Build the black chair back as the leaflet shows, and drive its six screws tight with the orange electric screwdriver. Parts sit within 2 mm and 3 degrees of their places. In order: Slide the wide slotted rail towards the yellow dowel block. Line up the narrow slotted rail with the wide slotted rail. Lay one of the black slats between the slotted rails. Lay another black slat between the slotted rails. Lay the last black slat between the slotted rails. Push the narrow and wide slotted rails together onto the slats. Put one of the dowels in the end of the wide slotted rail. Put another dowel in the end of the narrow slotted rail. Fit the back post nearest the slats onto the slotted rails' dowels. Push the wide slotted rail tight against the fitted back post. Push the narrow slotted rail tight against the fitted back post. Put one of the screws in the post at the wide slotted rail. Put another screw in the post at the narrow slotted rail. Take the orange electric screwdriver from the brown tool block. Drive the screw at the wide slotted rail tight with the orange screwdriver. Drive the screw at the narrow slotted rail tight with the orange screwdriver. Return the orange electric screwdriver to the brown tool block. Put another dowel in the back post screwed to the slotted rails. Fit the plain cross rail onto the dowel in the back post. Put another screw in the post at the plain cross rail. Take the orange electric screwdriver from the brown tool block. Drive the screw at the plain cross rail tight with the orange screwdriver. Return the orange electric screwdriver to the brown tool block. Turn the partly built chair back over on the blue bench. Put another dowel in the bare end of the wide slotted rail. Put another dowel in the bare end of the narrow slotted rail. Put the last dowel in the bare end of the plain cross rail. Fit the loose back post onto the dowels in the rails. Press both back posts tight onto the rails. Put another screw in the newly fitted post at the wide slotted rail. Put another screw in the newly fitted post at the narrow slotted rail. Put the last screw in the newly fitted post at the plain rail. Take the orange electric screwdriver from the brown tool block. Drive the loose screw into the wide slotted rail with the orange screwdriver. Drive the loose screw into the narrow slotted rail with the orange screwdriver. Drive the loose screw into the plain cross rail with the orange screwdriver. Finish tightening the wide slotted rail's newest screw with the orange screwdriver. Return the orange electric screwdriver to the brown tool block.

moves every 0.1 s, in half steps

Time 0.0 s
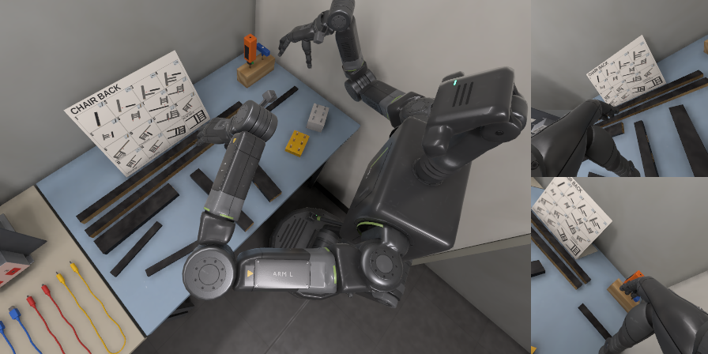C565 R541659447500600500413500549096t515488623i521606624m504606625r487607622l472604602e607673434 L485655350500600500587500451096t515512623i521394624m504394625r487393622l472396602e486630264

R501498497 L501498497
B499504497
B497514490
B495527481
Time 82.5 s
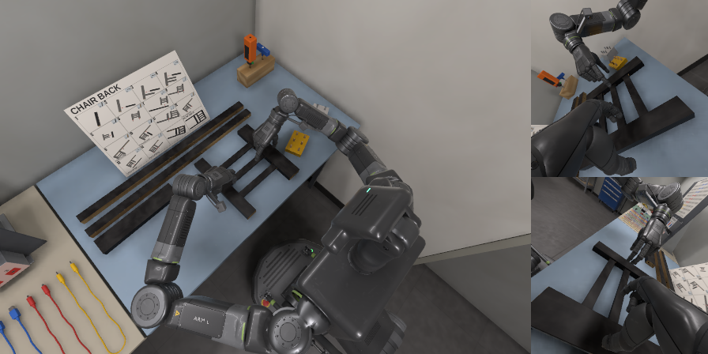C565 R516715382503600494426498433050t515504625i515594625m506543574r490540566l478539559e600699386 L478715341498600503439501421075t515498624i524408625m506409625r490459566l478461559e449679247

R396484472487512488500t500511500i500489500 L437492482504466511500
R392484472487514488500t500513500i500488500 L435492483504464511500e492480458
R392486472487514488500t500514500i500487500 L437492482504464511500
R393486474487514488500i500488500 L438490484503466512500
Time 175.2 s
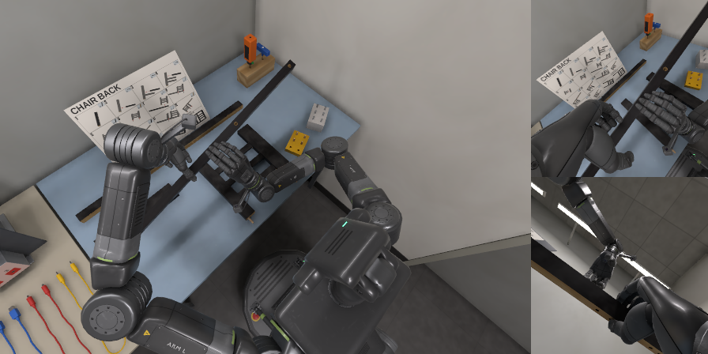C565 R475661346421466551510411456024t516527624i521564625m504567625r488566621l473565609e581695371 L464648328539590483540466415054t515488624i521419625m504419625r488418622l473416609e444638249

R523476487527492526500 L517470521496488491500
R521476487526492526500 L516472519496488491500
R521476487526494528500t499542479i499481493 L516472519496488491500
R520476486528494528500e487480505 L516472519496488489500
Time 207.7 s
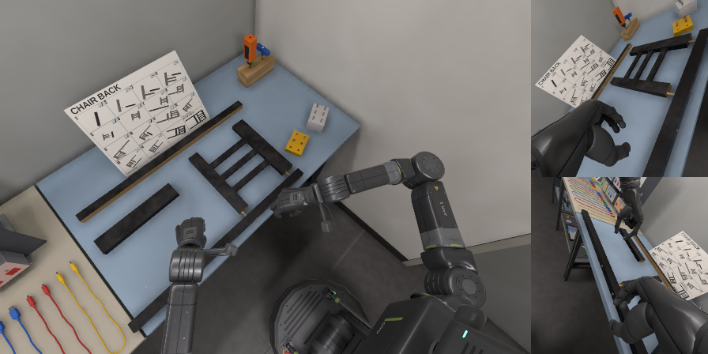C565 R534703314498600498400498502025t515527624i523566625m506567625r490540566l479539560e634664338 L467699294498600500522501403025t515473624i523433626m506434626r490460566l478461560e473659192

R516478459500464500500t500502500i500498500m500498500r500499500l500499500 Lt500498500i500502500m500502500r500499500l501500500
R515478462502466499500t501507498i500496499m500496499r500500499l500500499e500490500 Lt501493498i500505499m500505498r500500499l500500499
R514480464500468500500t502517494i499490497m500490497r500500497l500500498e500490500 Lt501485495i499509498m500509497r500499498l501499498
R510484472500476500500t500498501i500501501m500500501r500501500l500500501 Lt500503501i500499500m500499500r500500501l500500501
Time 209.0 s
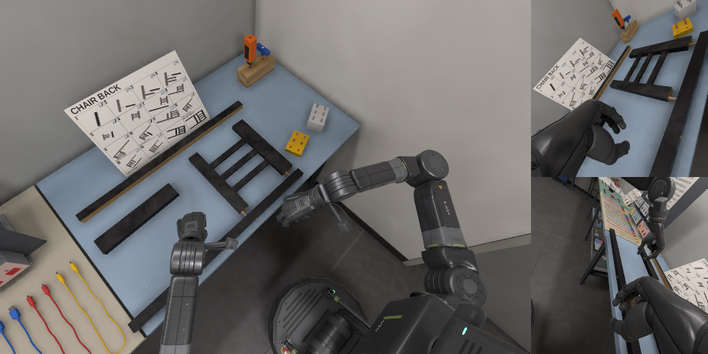C565 R538698309499600499403498476020t515530625i524564626m506564625r490540566l479539559e635663340 L467699301498600501520501402019t515470624i523436625m506436625r490460566l478461560e471659199

B538496461
B545494453
B551493446
B556493441
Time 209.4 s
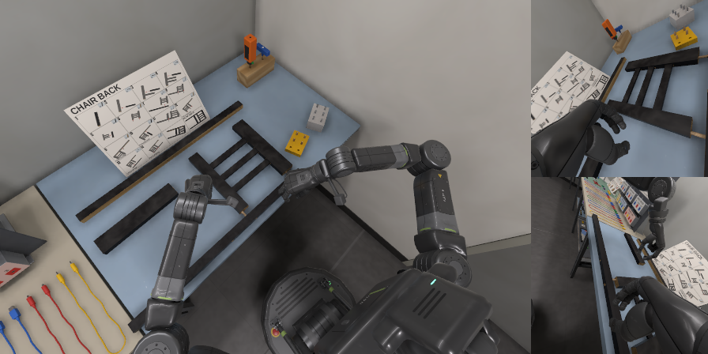C565 R541699333499600498401499490020t515530625i524564626m506564625r490540566l479539559e642663350 L469699333498600501506501400019t515470624i523436625m506436625r490460566l478461560e459659232

B558492439
B559492438
B558492440
R505496496500500500500 B556493442
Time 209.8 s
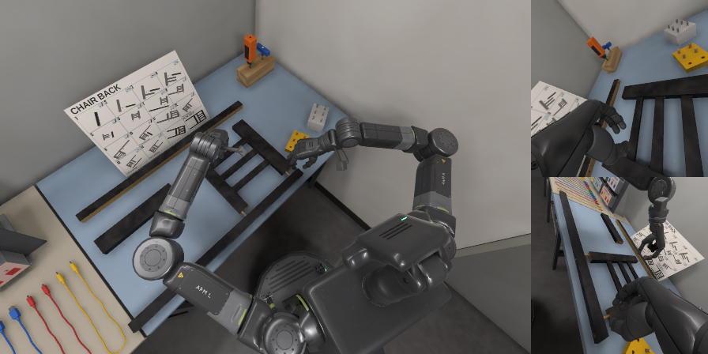C565 R550699362499600498400499508020t515530625i524564626m506564625r490540566l479539559e652663361 L479699376499600501488501401019t515470624i523436625m506436625r490460566l478461560e451659277

B551493447
B545494453
B537496461
B529497470
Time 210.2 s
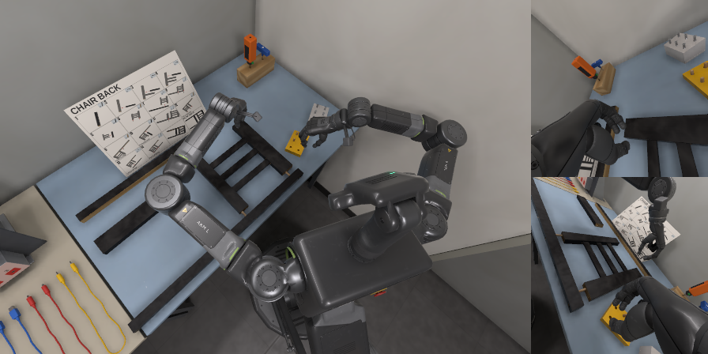C565 R561699384498600498402499522020t515530625i524564626m506564625r490540566l479539559e662662368 L493699408499600501474501403019t515470624i523436625m506436625r490460566l478461560e451659314

B519498480
B510499490
hold
hold
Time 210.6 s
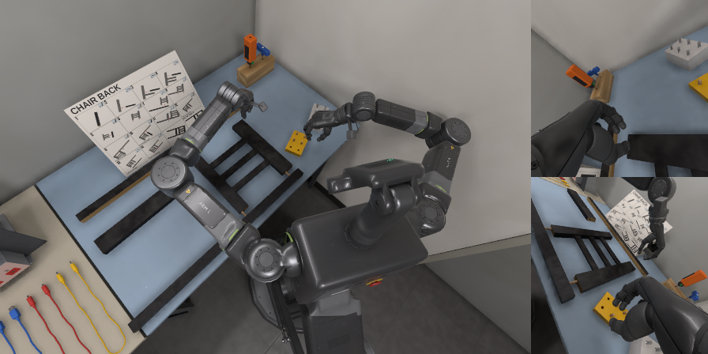C565 R564699390498600499403499526020t515530625i524564626m506564625r490540566l479539559e664662369 L498699416498600501470501404019t515470624i523436625m506436625r490460566l478461560e451659324

hold
hold
hold
hold
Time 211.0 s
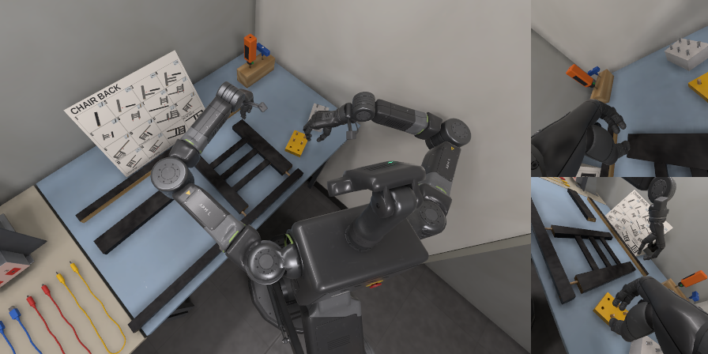C565 R564699390498600499403499526020t515530625i524564626m506564625r490540566l479539559e664663370 L497699416499600501471501404019t515470624i523436625m506436625r490460566l478461560e452659324

hold
R499502487500492500500 L490506502500508500500
R496508478500482500500 L477518507500518500500
R492514469500474500500 L464532512500526500500
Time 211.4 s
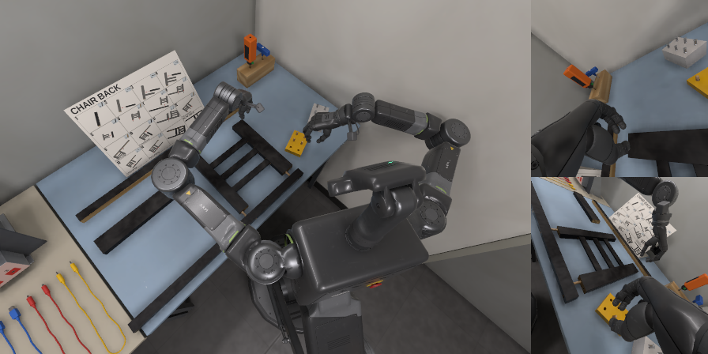C565 R564700387499600498402499520020t515530625i524564626m506564625r490540566l479539559e664663370 L495701417499600501465500406019t515470624i523436625m506436625r490460566l478461560e452660324

R492518462502468499500 L457536515500532500500
R491520456502464499500 L455542516499536498500
R491520456500462500500 L457540517499536498500
R491518456501462502500 L457540515500534500500
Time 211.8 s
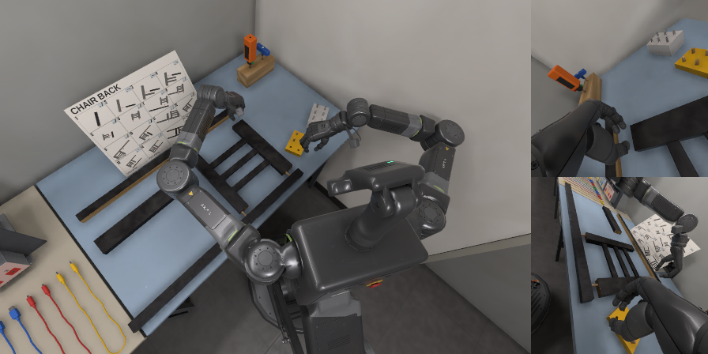C565 R562704381499600499400499498020t515530625i524564626m506564625r490540566l479539559e662667371 L487709420500600500446500416019t515470624i523436625m506436625r490460566l478461560e454667326

R492518458501462502500 L459534516501532502500
R492520458502464499500 L468526511501524502500
R491520456500464500500e480510510 L481516506500516500500
R491520456500464500500 L490506502500508500500
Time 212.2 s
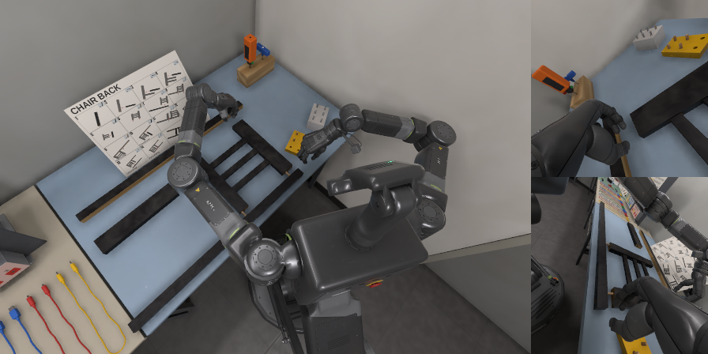C565 R560709371499600499405499468020t515530625i524564626m506564625r490540566l479539559e658670372 L479716423500600500429500429019t515470624i523436625m506436625r490460566l478461560e459671331

R491518456500462500500
R491520456502462499500
R492520458502464499500 L501498497501500502500
R493520460500466500500
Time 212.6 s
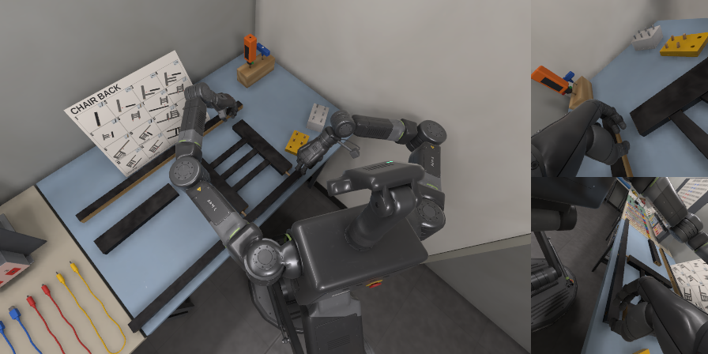C565 R558713362500600500417500444020t515530625i524564626m506564625r490540566l479539559e653673375 L479717423500600500428500430019t515470624i523436625m506436625r490460566l478461560e459671331

R493518462500468500500
R495512472500476500500
R497506482500486500500
R501502491500494500500
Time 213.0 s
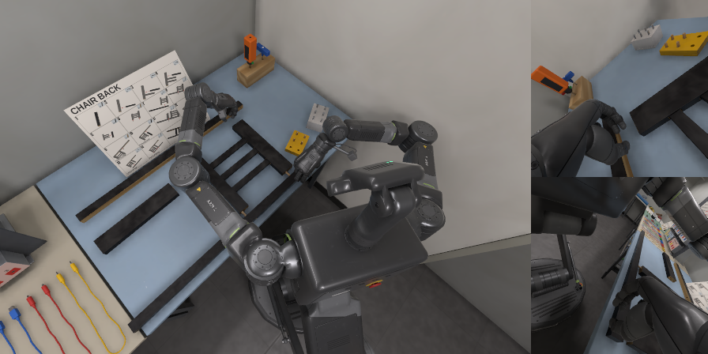C565 R556716357500600500428500431020t515530625i524564626m506564625r490540566l479539559e648676376 L479717423500600500428500430019t515470624i523436625m506436625r490460566l478461560e459671331

hold
hold
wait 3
R500498500 L503496497
hold
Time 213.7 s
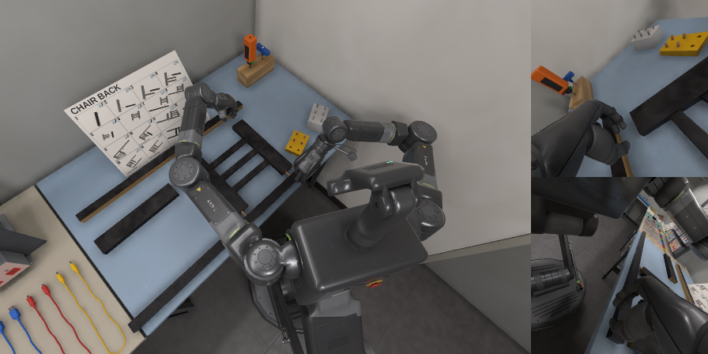C565 R556717356500600500429500430020t515530625i524564626m506564625r490540566l479539559e648676376 L479717423500600500428500430019t515470624i523436625m506436625r490460566l478461560e459671331

R502498499
hold
hold
R501512497 L501520497
R502524499 L503542497
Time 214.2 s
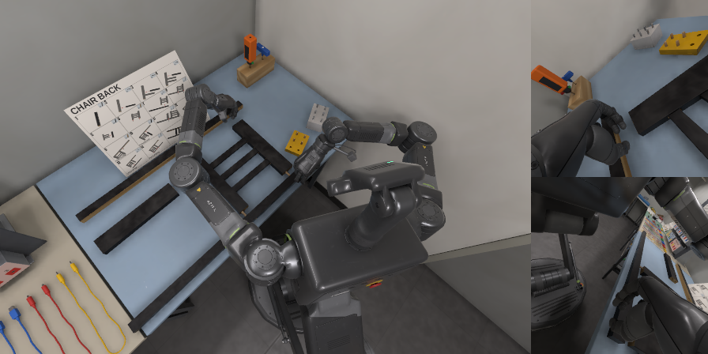C565 R557718356500600500429500429020t515530625i524564626m506564625r490540566l479539559e648676376 L479719423500600500428500430019t515470624i523436625m506436625r490460566l478461560e459672331

R502530499 L503550497
R500526500e499506498 L503540497
R501526497 L505528491
R501522497502500499500 L510512487
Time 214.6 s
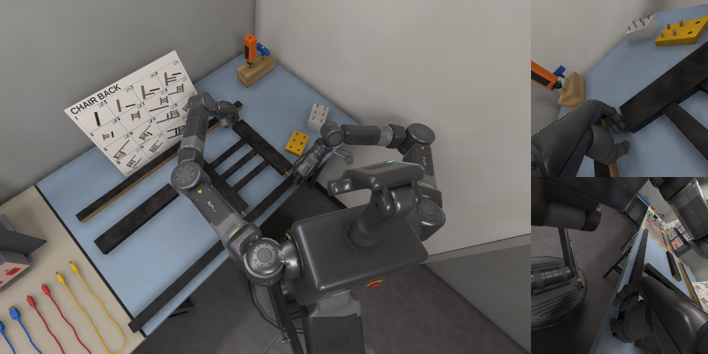C565 R556724356500600500429500430020t515530625i524564626m506564625r490540566l479539559e648678376 L480727422500600500428500430019t515470624i523436625m506436625r490460566l478461560e460677330

R505520496 L511504485
R505514496 L512500482500498500500e485494489
R505508496 L514500481e484494487
R504506494 L516496481e486498486
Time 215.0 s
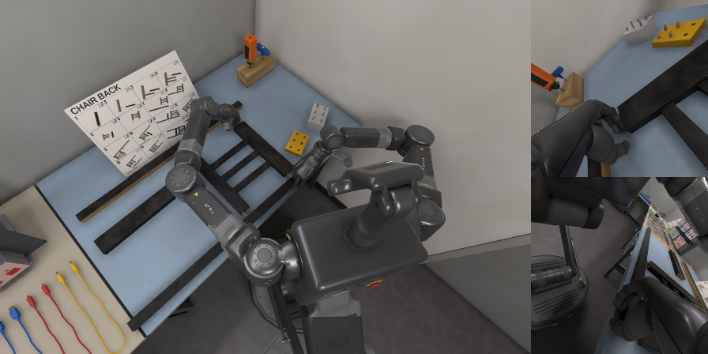C565 R557727356501600500429501429020t515530625i524564626m506564625r490540566l479539559e649680375 L482728419500600500429500429019t515470624i523436625m506436625r490460566l478461560e456676327

R503502497 L518498480
R502500499500500500500 L517498478i501500501
L517498478i502500501
R498498505 L519500477
